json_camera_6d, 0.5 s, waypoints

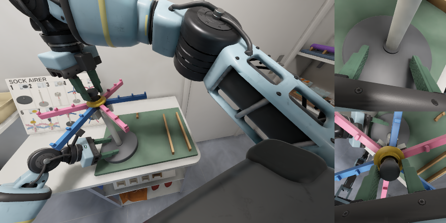R -230 -58 343, 0 73 68, 31 -65 70, 38. L -254 158 512, 61 4 79, 67 50 -54, 70. Base. Head -26 43. Camera 524, 0 -73 -68
{"right": {"position": [-0.230, -0.058, 0.343], "rotation": [-0.952, -0.211, 0.222, 0.306, -0.645, 0.700], "gripper": 0.038}, "left": {"position": [-0.254, 0.158, 0.512], "rotation": [0.420, -0.865, -0.276, 0.674, 0.501, -0.543], "gripper": 0.070}, "base": [0.000, 0.000, 0.000], "head": [-0.446, 0.746]}

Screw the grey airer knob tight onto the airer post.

{"right": {"position": [-0.230, -0.058, 0.343], "rotation": [-0.706, 0.481, -0.520, -0.708, -0.483, 0.516], "gripper": 0.038}, "left": {"position": [-0.254, 0.161, 0.515], "rotation": [0.426, -0.864, -0.269, 0.674, 0.501, -0.543], "gripper": 0.070}, "base": [0.000, 0.000, 0.000], "head": [-0.446, 0.746]}
